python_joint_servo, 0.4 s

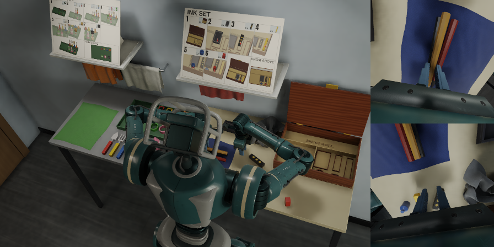R joints 63 24 -76 99 66 -96 -18, 427 -60 72, 0 0 -100, 100 -2 0, 23. L joints 75 37 -96 107 74 -79 -18, 412 128 46, 1 -1 -100, -100 0 -1, 15. Torso joints 430. Base. Camera -568 -419 1512, 56 36 -75, 39 -91 -15
right.servo_j([1.098, 0.414, -1.323, 1.728, 1.152, -1.677, -0.310])
right.gripper.move(0.023)
left.servo_j([1.311, 0.652, -1.679, 1.863, 1.286, -1.373, -0.320])
left.gripper.move(0.015)
torso.move(0.430)
base.move(0.000, 0.000, 0.000)

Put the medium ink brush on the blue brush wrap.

right.servo_j([1.100, 0.412, -1.322, 1.717, 1.153, -1.675, -0.319])
left.servo_j([1.280, 0.651, -1.693, 1.866, 1.256, -1.352, -0.299])
left.gripper.move(0.000)
